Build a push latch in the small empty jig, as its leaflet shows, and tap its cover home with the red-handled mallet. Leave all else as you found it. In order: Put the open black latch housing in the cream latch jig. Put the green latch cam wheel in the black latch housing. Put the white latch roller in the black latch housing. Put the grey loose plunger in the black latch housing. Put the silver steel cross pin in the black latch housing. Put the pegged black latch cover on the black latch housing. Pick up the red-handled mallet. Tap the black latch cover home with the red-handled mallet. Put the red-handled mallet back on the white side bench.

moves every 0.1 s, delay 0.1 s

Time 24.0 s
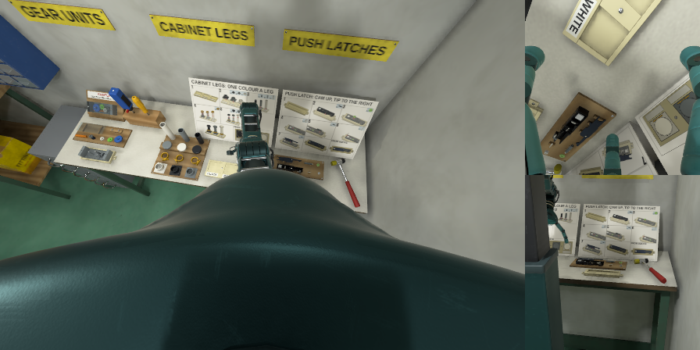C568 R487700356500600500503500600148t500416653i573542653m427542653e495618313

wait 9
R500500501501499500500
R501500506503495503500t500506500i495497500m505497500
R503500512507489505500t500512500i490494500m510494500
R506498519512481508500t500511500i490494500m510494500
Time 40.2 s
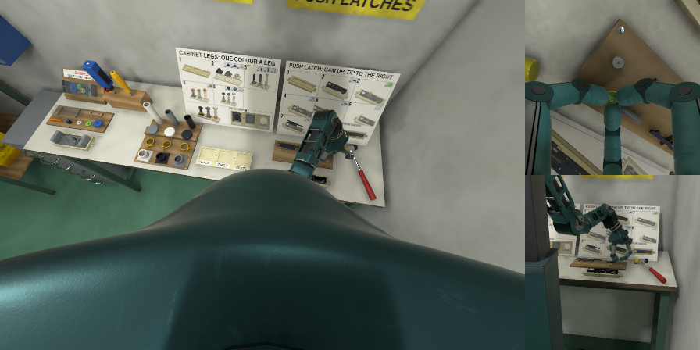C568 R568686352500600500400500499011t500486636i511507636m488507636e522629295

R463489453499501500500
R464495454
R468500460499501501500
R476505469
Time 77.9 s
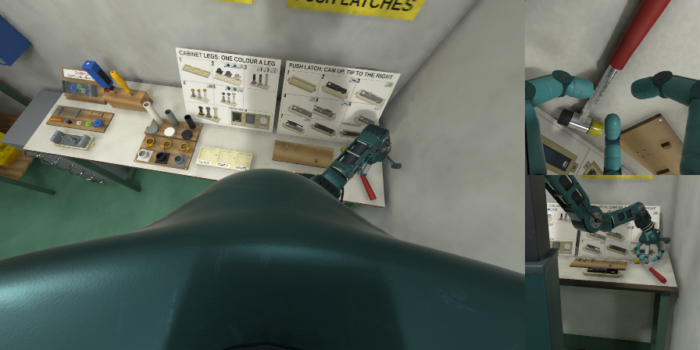C568 R603683340499600500403499476043t500470637i526515636m475515637e539625289

hold
R500507501500501499500
R500514501
R500517501
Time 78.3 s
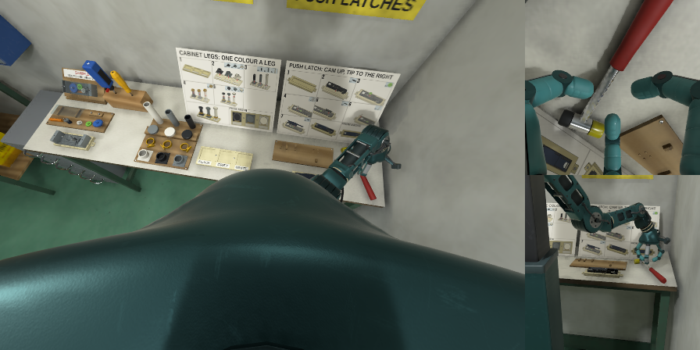C568 R604684340500600500403500476043t500470637i526515636m475515637e539625289

R500516501
R500513500
R500509500
R500504500
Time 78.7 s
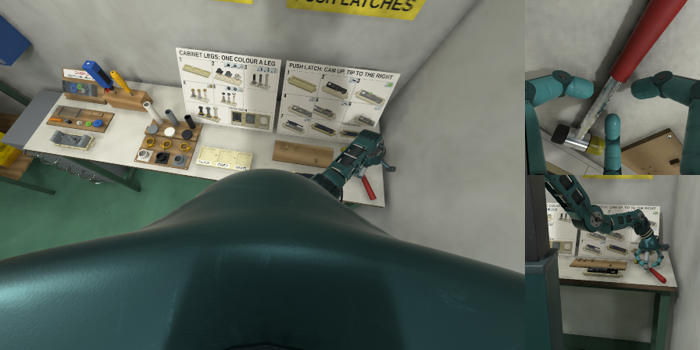C568 R603691340500600500403500477043t500470637i526515636m475515637e540625290

hold
hold
Rt500507500i496498500m505497500
hold
Ri496498500
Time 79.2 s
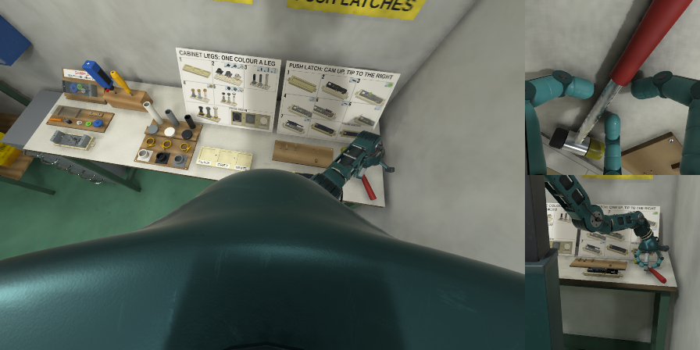C568 R604692340500600500403500477043t500470637i526515636m475515637e540625290

Rt500503500i496498500m505497500
Rt500502500i496498500m505497500
Rt500502500i496498500m505497500
Rt500503500i496498500m505497500
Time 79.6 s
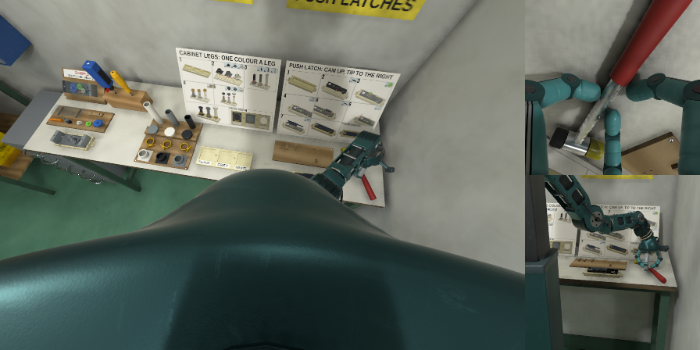C568 R604692340500600500403500477028t500477637i520512636m482511637e540625290

Rt500504500i496498500m505497500
Rt500504500i496498500m505497500
Rt500499499i496498500m505497499
Rt500498499i496498500m505497499
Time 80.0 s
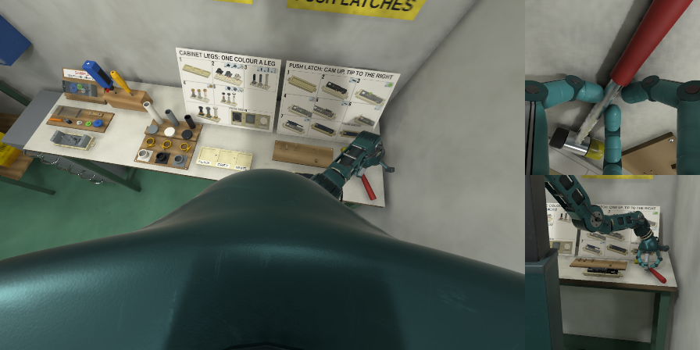C568 R604692340500600500403500477018t500481637i516509636m487507637e540625290

Ri496498500m505497499
Ri496498500m505497499
Ri496497500m505497499
Ri496497500m505497499
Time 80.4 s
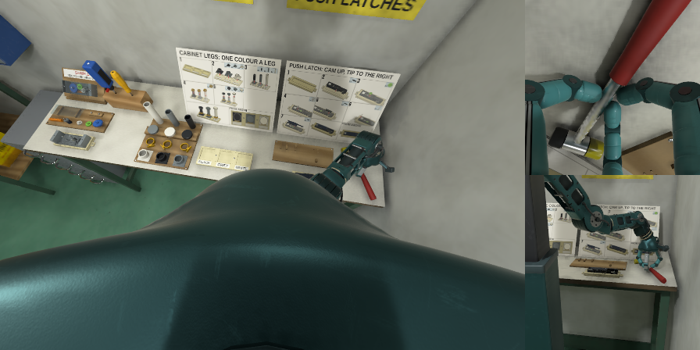C568 R604692340500600500403500477014t500479636i512507636m491505637e540625290

Ri496497500
Ri496497500
Rt500502500i497499499m502499498
Rt500509496i491495492m511494491
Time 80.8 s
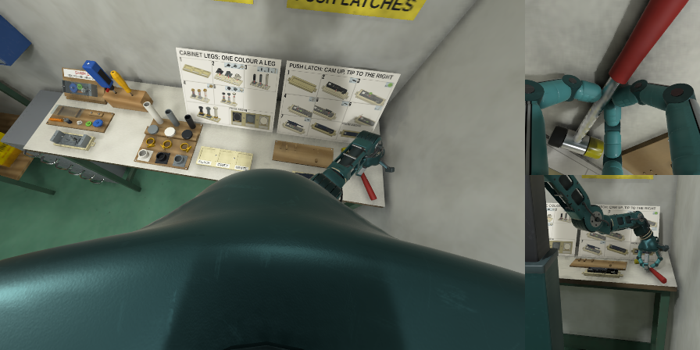C568 R604692340500600500403500477009t500478636i508504637m493504638e540625290

Rt500516490i482490482m520489480
Rt500521485i477487474m525486472
hold
R500494500t500520486i477487475m525486473
R500485500
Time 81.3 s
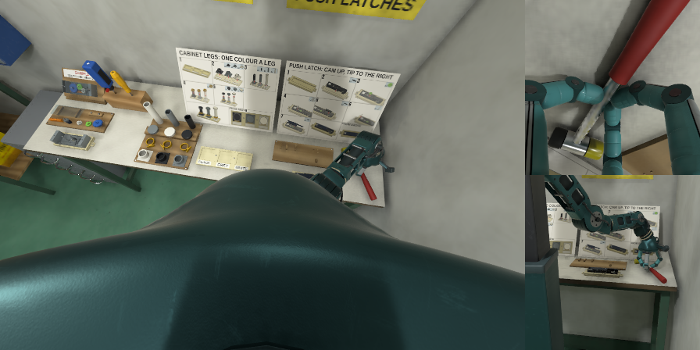C568 R603692340500600500403500477005t500481635i506504636m495503636e540625290

R495475498502503503500
R485468493507508509500
R474467488511514515500
R465471485514518521500
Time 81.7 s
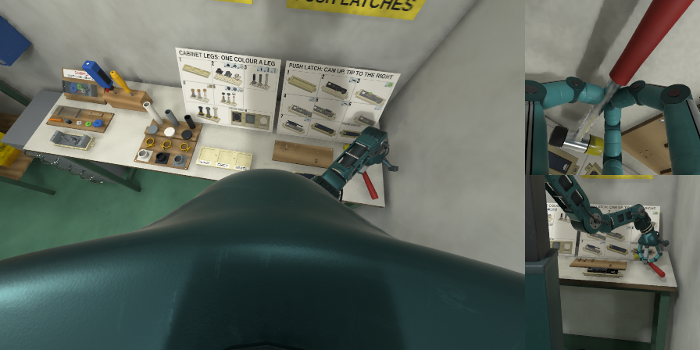C568 R602685340497600502402498479005t500481635i506503636m495503637e538627287

R460479485516520524500
R459487486516521525500
R458491488516521526500
R458492490516521527500
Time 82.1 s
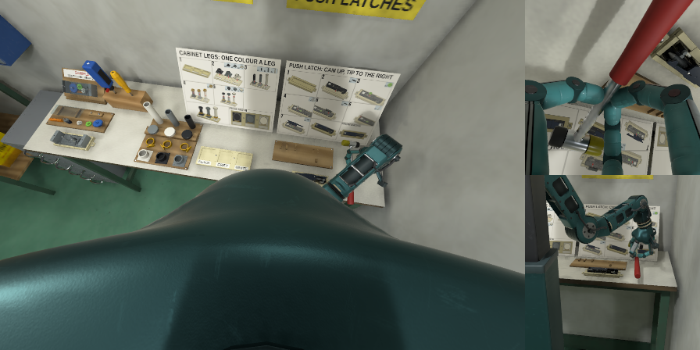C568 R585674334470591530406468504005t500481635i506503636m495503637e535632278

R458492490516520527500
R458494490515519528500
R458494490515518528500
R459492490515518528500
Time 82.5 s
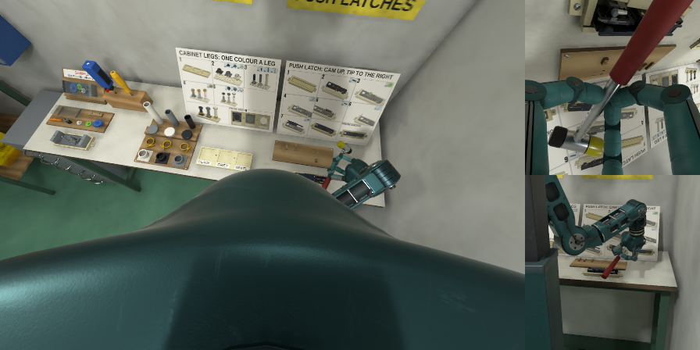C568 R567670331453566559428433518005t500481635i506503636m495503637e527639267

R460488489515517529500
R461484489516515530500
R461480487516513530500
R460475485516512530500
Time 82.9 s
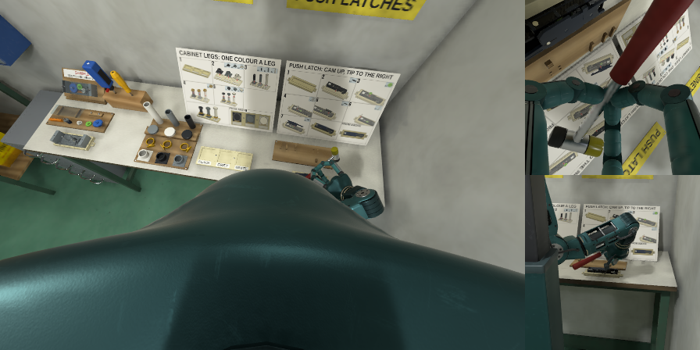C568 R550664327451530582466407513005t500481635i506503636m495503637e513643257

R461472483515509529500
R463471483514507527500
R469474485513504523500
R477479488510502517500
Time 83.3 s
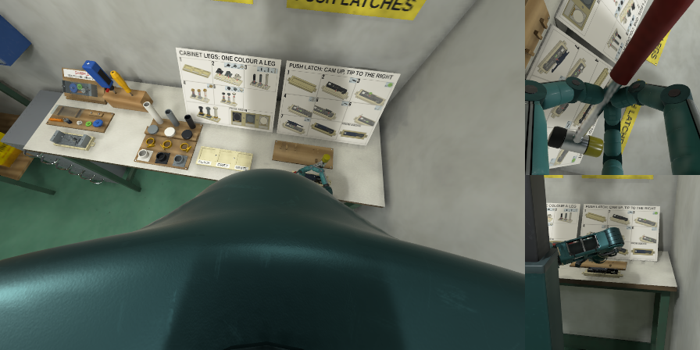C568 R534652321460492591508400495005t500481635i506503636m495503637e495644250

R486486492506501510500
R494493496503500504500
R499498499
hold
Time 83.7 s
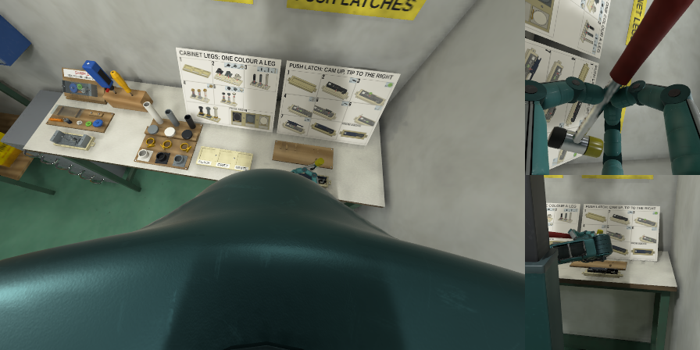C568 R528646317465478591524404486005t500482635i506503636m495503637e487643249

hold
R500500500501501500500
R500511503498503502500
R504563517481508509500
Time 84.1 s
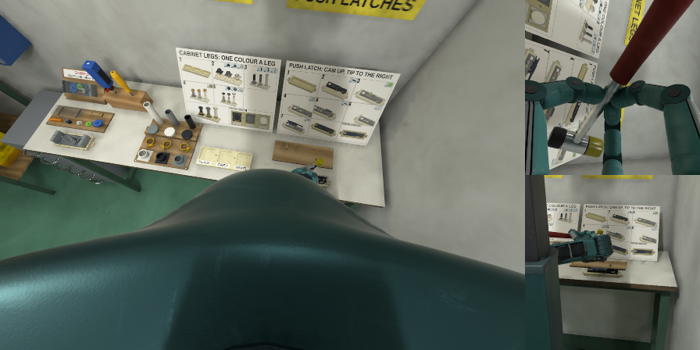C568 R528646317465477591524404485005t500482635i506503636m495503637e487643249

R507606528466512515500
R502538509488504505500
R497430481521494490500
R494409475527491487500
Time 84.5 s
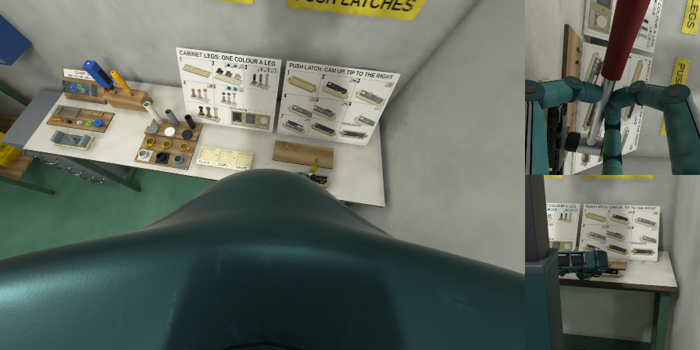C568 R530670324476495597535406504005t500481636i506503636m495503637e489643247

R495458487512495493500i477487474
R501540510488504506500
R508605529467511516500
R503558516482506508500
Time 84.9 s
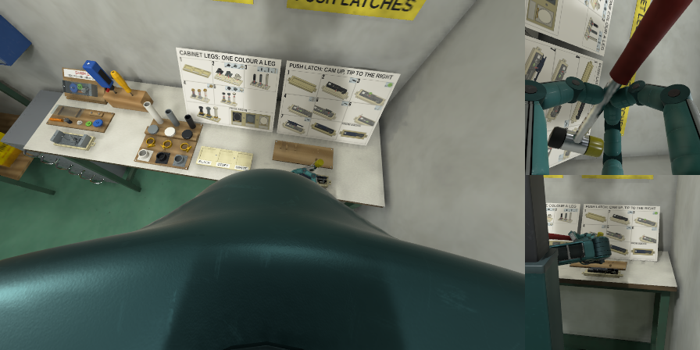C568 R529653320471482594528404491004t500481635i506503636m495503637e487643249

R497446485517495492500
R494406473528491487500
R494445483517494491500
R500524506493502503500
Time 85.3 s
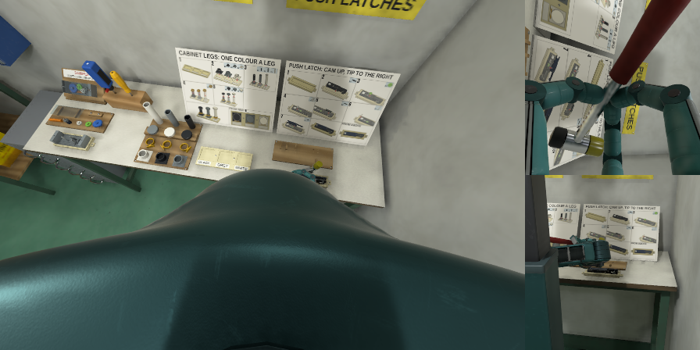C568 R529653319471482594528405490004t500481635i506503637m495503637e486643248

R507598528470510515500
R505575521477507511500
R498468491510496495500
R495407474528491487500
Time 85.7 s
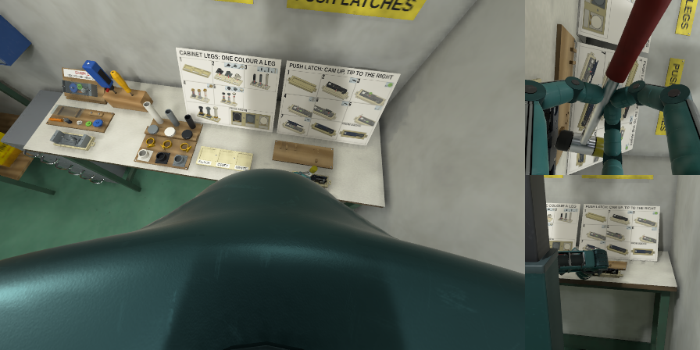C568 R529671324476497597536407505004t500481636i506503637m495503637e488643247

R494434480520493490500
R499507501498500501500
R506585524474509513500
R506590525472509513500
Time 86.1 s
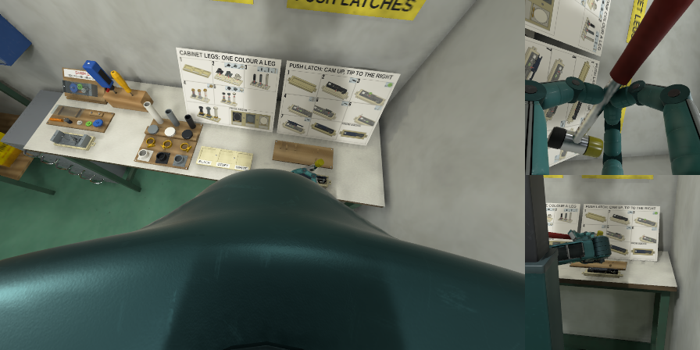C568 R528650318469479593526404487004t500481635i506503637m495503637e487643249

R499492498502499499500
R496411476527492487500
R494423477524492488500
R497489496504498498500
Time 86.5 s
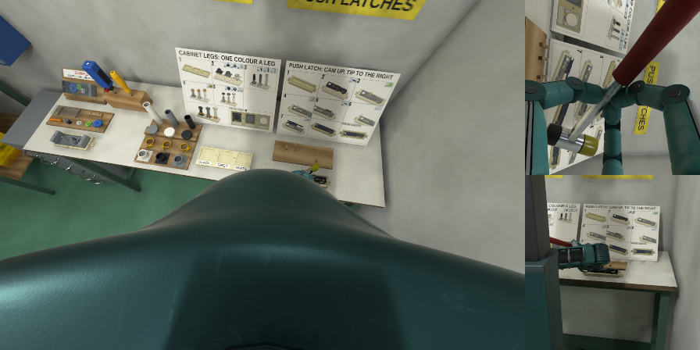C568 R529653319471482594528405490004t500481635i506503637m495503637e486643248

R505570520479507511500
R507600528469510515500
R501516504495501502500
R497419478524493488500
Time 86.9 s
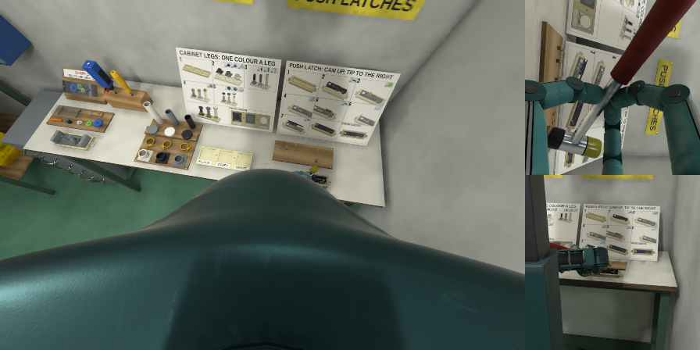C568 R529670324476495597536407504004t500481636i506503637m495503637e489643247

R494415475525492488500
R496472490509497495500
R503555515483505508500
R507605530467511515500
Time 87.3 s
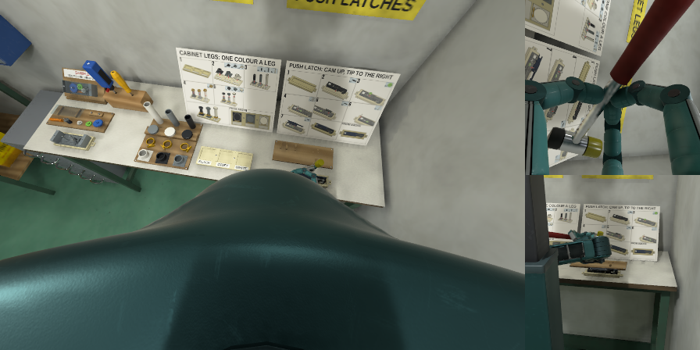C568 R528647318468477592525404485004t500481635i506503637m495503637e487643249

R502538510488504505500
R497429480522494490500
R494408474527491487500
R495453486514495492500
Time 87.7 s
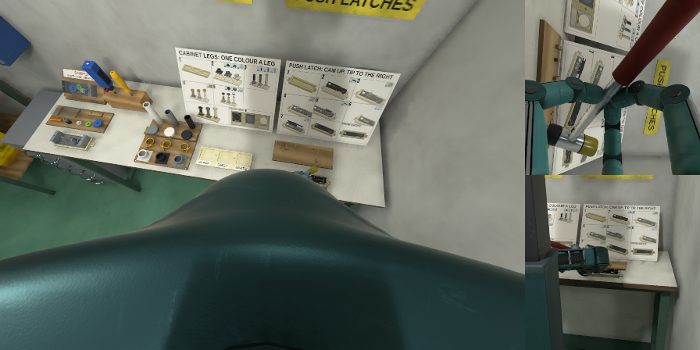C568 R529658320472485595530405494004t500481635i506503637m495503637e486643247

R498489497
hold
hold
hold
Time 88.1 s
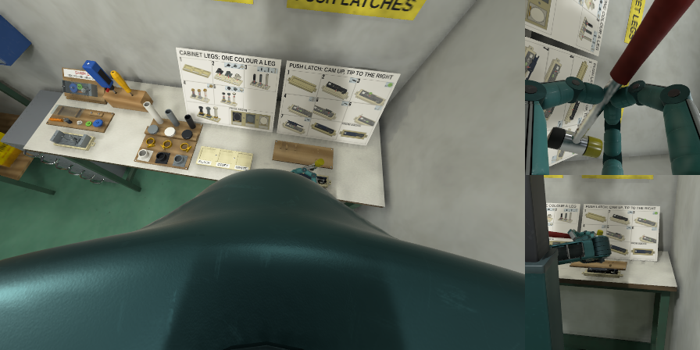C568 R528646317467476591524404483004t500481635i506503637m495503637e486643249

R506504502498499496500
R513511505495498491500
R521518507492497486500
R525522508490496482500
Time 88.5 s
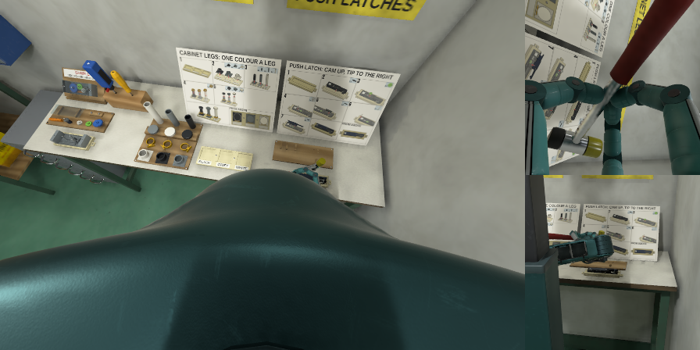C568 R529647318465479591521403485004t500481635i506503637m495503637e490643250

R529524507489494478500
R530524505488492476500
R528520504488492477500
R525515504490493481500
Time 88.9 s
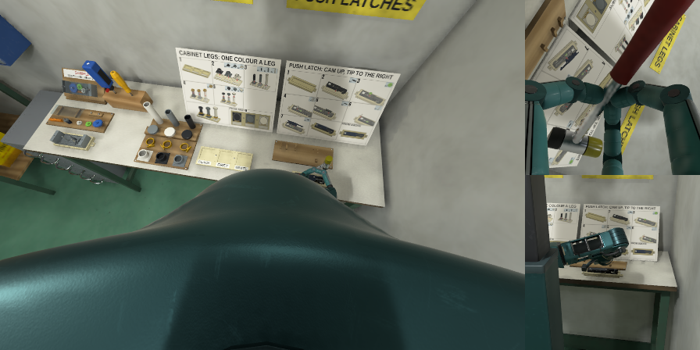C568 R541659321454506589490401502004t500481635i506503637m495503637e502644252

R519511504492494486500
R513507504495496490500
R506503502497498494500
hold
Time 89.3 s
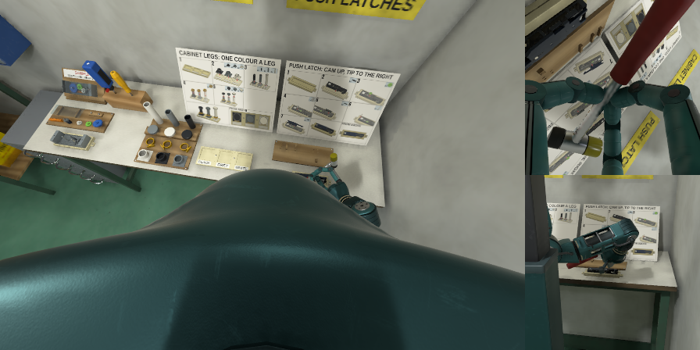C568 R549665322450526582468406511004t500481635i506503637m495503637e511643255

hold
hold
R506502502498498495500
R514505504495495490500
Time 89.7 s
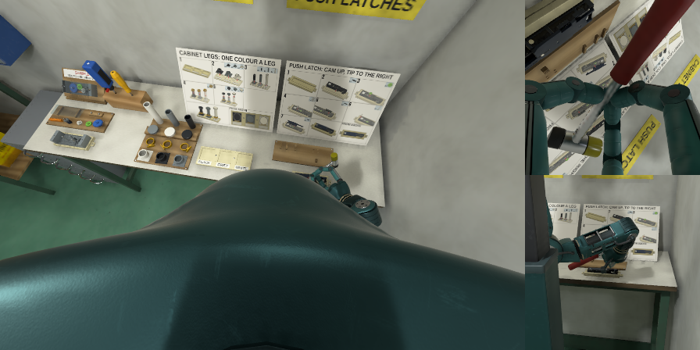C568 R550665323450528582466407512004t500481635i506503637m495503637e511643255

R523507508492491484500
R530507510489488480500
R535506513487485476500
R538505514486483475500
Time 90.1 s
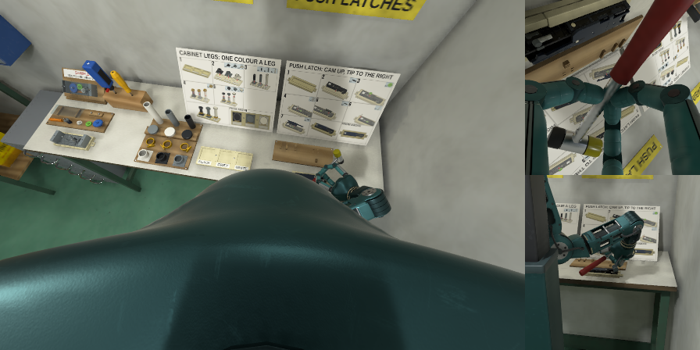C568 R558669325449547572446417516004t500481635i506503637m495503637e520641260

R540504515486482475500
R540504515486481475500
R540505515486481475500
R540505515486481476500
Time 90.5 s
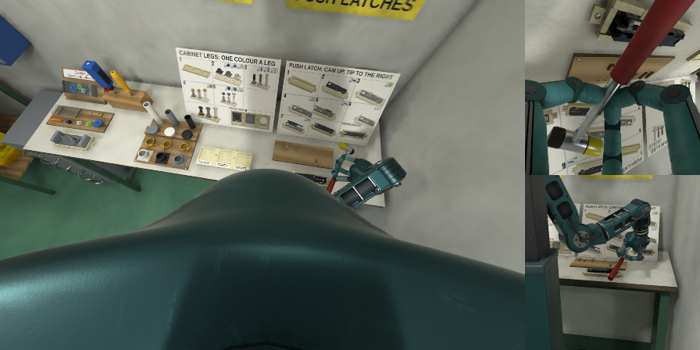C568 R575672331455576546417445511004t500481635i506503637m495503637e532635272

R538507514486481477500
R536509514486482478500
R531515513487484480500
R527519512489486483500
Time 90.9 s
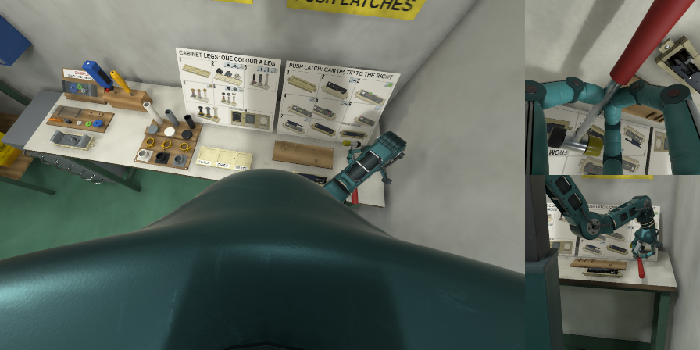C568 R591676336474595518403475494004t500481635i506503637m495503637e539628283

R522522509491488486500
R517521507493490489500
R510521504497494493500
R504520502
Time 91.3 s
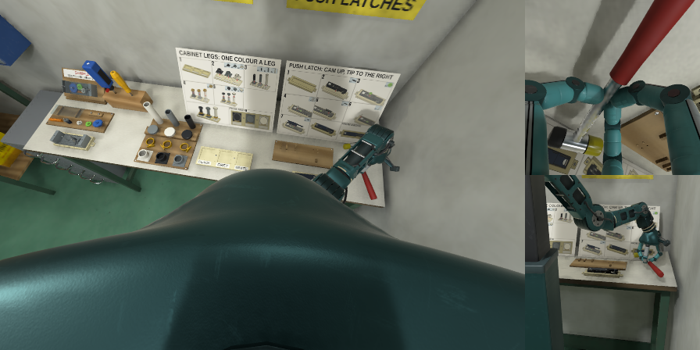C568 R602685340492600500403492478004t500481635i506503637m495503637e541623290

R501516500
R500510499
R500505499
hold
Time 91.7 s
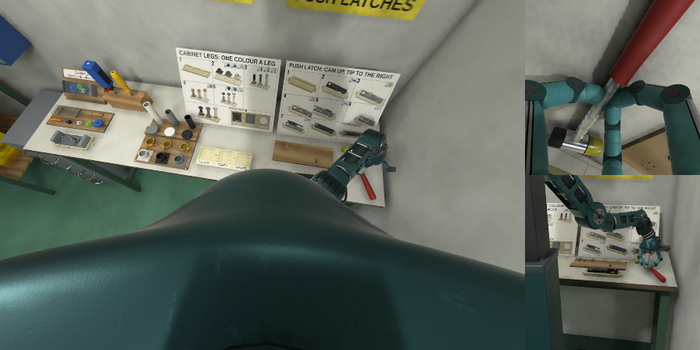C568 R603691340494600500403495476004t500481635i506503637m495503637e542622291

hold
R499502499t500520487i478487474
Rt500513492i486492483m515492482
R499501499t500501498i504502495m495503495
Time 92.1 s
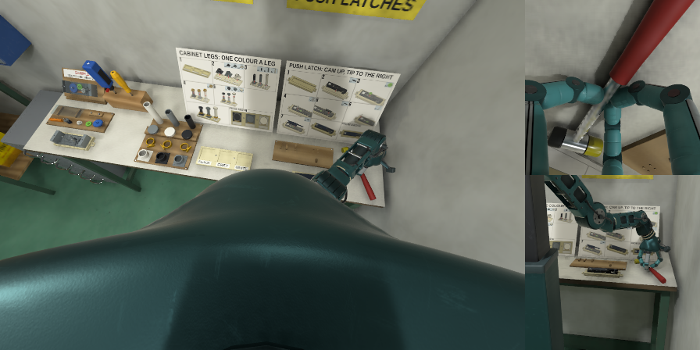C568 R603692340495600500403495476004t500481635i506503637m495503637e542622291

Rt500490502i518510499m481511499
R500500500t500489502i519511501m479512501
Rt500488503i519511503m480511502
Rt500495501i509505502m491505501
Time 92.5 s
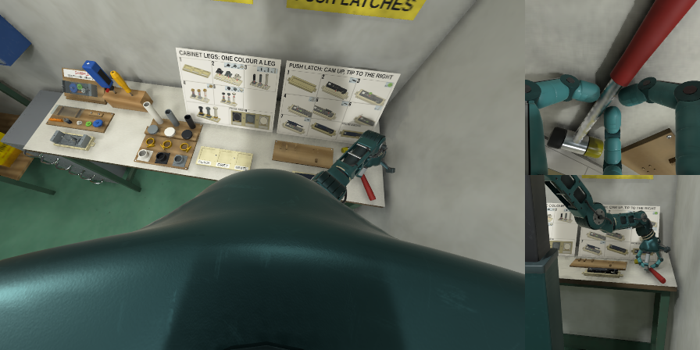C568 R603692340494600500403495477028t500474636i518510635m482510635e542623291

Rt500499500i503502500m498501500
Rt500502499
hold
Ri499500500
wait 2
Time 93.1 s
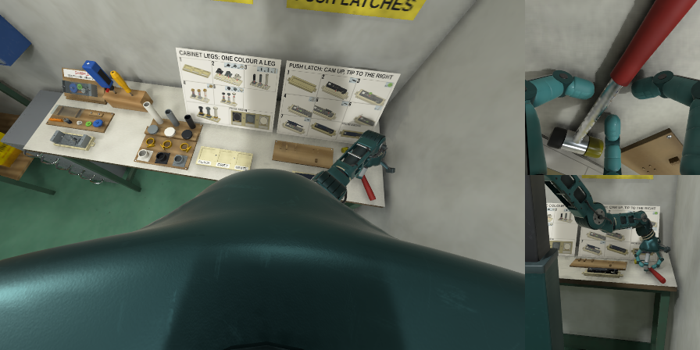C568 R603692340495600500403495477043t500471636i526515636m474515636e542623291

hold
R499490499t500495504i505503505m495503505
R498478498t500491509i510506512m491505512
R494465494t500489513i509505512m492505512
R489457490i507504509m493504509
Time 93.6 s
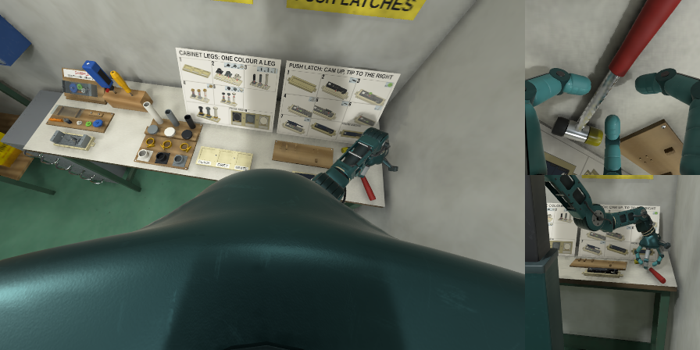C568 R603686340495600501403495477057t500464643i533519644m468519644e541624290

R485455486
R482459484t500498501
R484469485499500501500t500499499
R488480489t500498500
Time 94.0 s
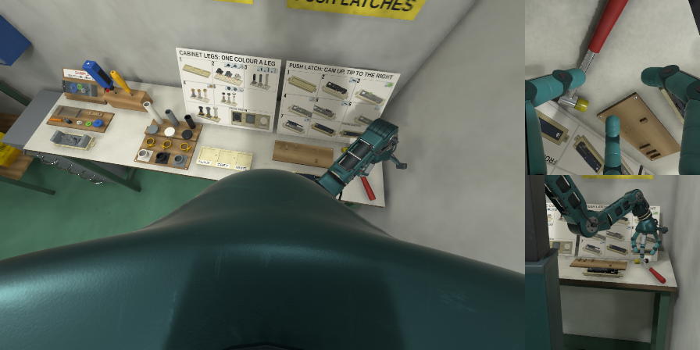C568 R596668334495600501403496477068t500459650i537521650m463521650e537628286

R494491494t500499500
R498497498
hold
hold
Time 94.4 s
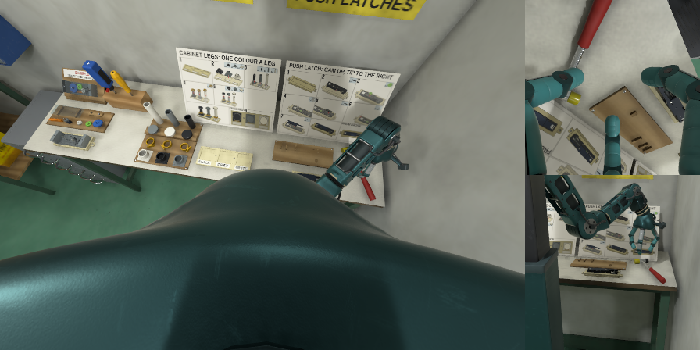C568 R594665332495600500403495477069t500457650i537521650m463521650e535630285

hold
hold
hold
hold
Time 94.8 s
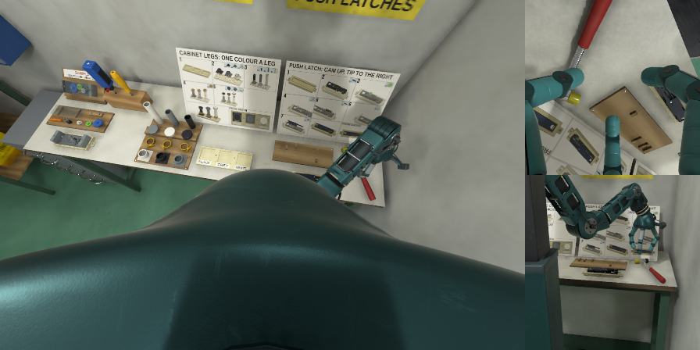C568 R594665332494600500403495477069t500457650i537521650m463521650e536629285

hold
hold
hold
hold
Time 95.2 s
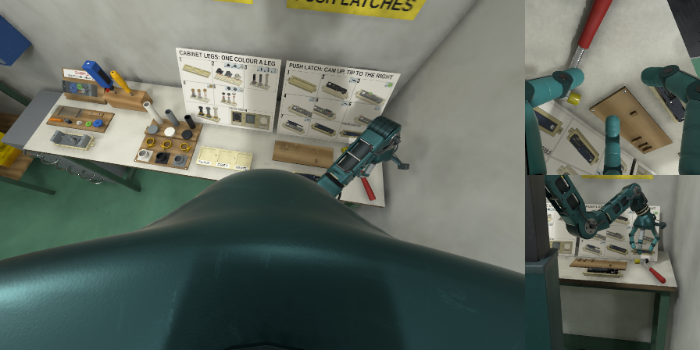C568 R594665332494600500403495477069t500457650i537521650m463521650e536629285

done
